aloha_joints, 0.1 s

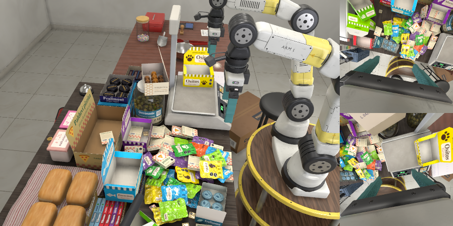R joints 2 5 -3 82 -7 92 -6, 503 -255 393, 0 3 -100, 1 -100 -3, 100. L joints -1 2 1 76 -9 103 1, 464 218 462, 0 0 -100, 0 -100 0, 110. Camera 600 996 1046, 5 -78 -63, -100 -9 3
[-0.021, 0.029, 0.025, 1.325, -0.165, 1.792, 0.010, 1.00, 0.044, 0.092, -0.054, 1.430, -0.122, 1.601, -0.111, 0.91]

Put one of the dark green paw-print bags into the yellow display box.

[-0.022, 0.028, 0.025, 1.326, -0.165, 1.791, 0.010, 1.00, 0.040, 0.106, -0.043, 1.528, -0.060, 1.490, -0.106, 0.85]
